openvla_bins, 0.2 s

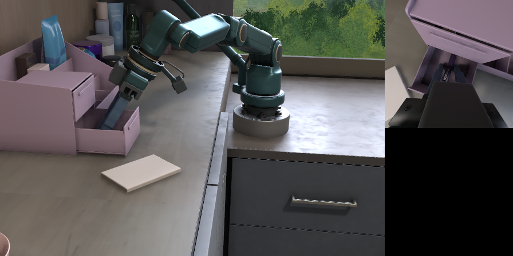R -171 8 915, -53 81 24, -14 -37 92, 27. Camera 369, 1 -93 -37

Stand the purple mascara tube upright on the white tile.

128 128 128 128 127 128 78
